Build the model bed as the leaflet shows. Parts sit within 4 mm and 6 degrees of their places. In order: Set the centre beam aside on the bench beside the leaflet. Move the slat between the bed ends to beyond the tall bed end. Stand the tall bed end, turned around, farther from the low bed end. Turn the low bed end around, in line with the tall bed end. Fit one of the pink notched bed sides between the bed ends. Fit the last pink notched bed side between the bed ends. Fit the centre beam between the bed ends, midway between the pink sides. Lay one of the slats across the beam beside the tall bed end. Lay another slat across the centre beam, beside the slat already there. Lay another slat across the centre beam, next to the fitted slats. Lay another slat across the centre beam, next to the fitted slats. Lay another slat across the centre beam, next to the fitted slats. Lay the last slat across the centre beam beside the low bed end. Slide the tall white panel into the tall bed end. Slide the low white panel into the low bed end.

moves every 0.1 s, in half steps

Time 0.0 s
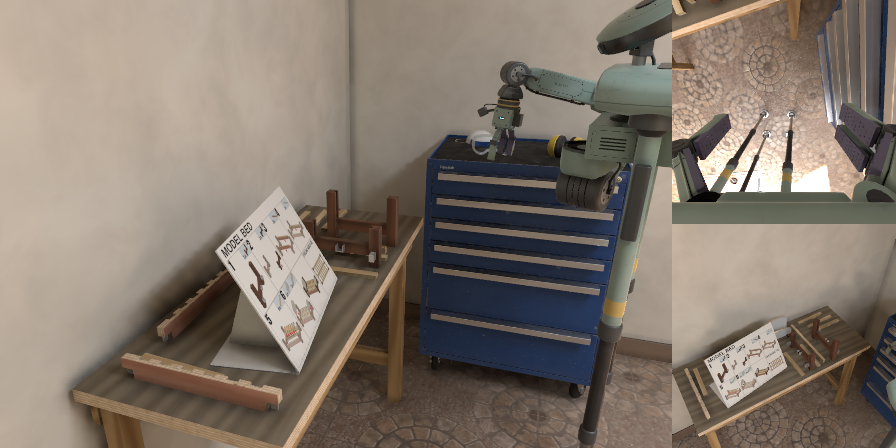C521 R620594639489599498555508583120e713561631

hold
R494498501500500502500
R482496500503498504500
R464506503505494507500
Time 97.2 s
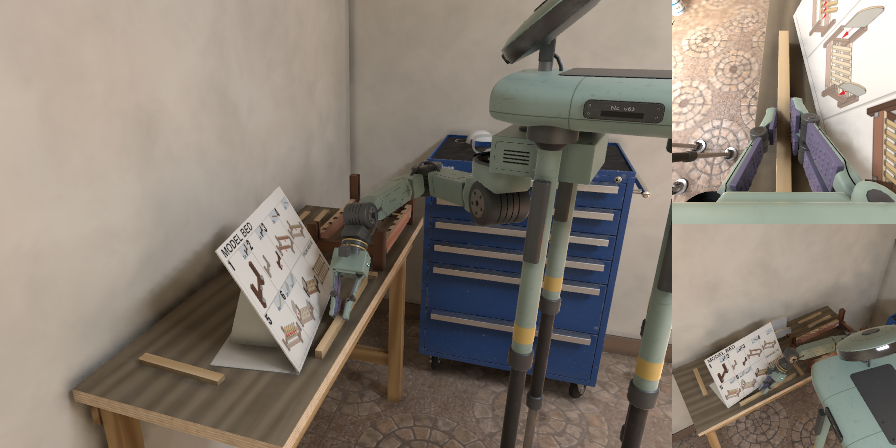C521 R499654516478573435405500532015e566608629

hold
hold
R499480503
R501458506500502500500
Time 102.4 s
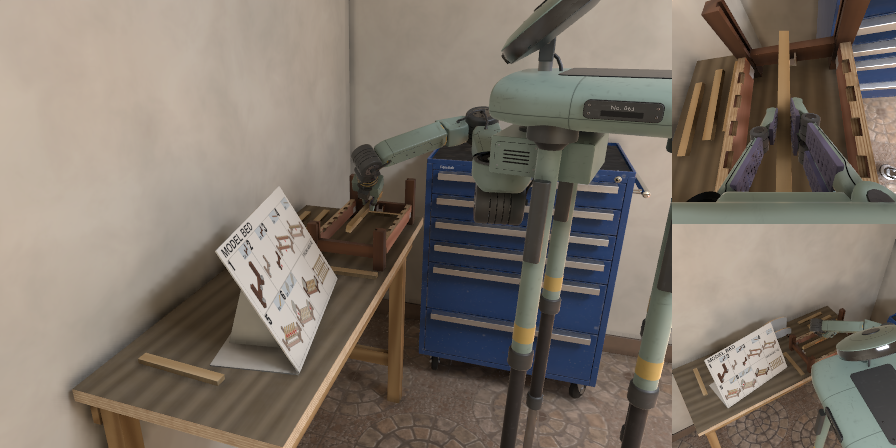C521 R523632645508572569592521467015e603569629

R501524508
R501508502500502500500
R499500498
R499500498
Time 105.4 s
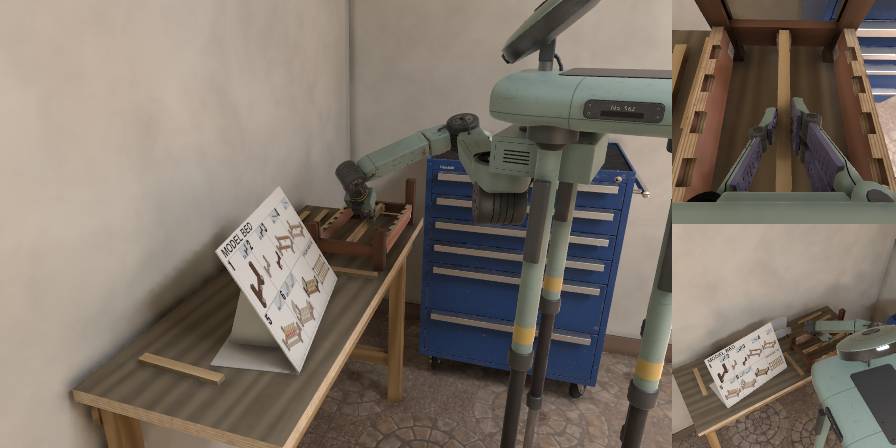C521 R522643646525573564594499465018e591574631

hold
hold
hold
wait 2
R498480494
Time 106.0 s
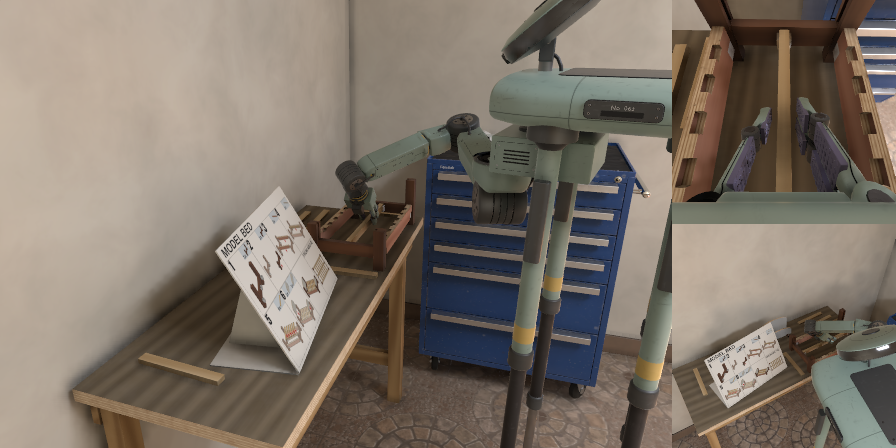C521 R522643646524573564594499465030e591574631

R493460490500500500512
R490452487
R486454493
R470464511498500501500
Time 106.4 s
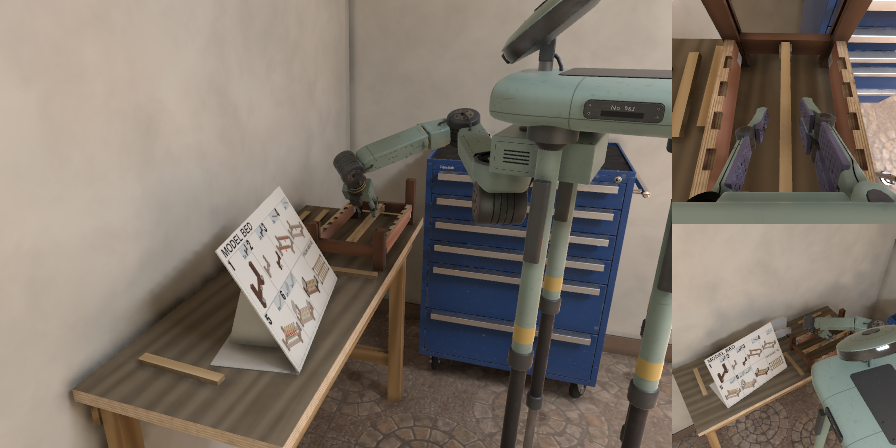C521 R520634644524573564594499465042e590570629

R452474531496500502500
R433482552496500502500
R422488568494500502500
R418492578493498503500
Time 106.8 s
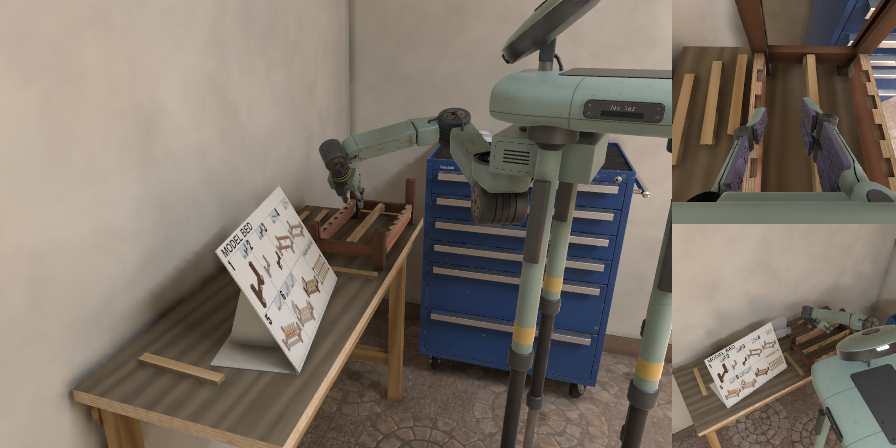C521 R508630654524575561594499465042e582570629

R421496581491498504500
R429506578490498507500
R435516577488498507500
R445534571488498507500
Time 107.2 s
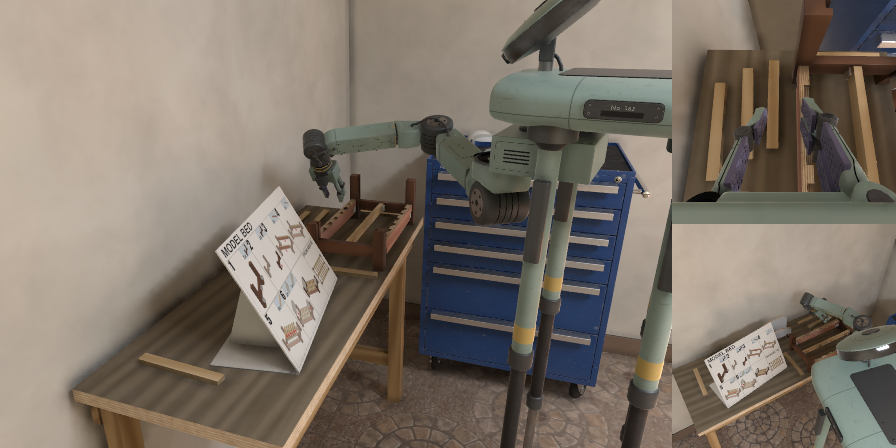C521 R493631670521581554594499465042e569575628

R462546559486498508500
R494548546484498509500
R522542536484500509500
R532540525488500507500
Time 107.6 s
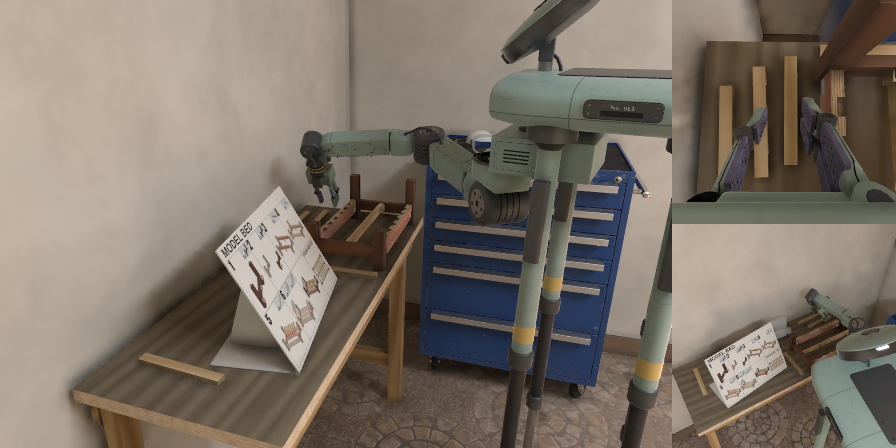C521 R490640680517588544594499465042e567582628

R525536513493500505500
R513522505496500502500
R506510504498500501500
hold
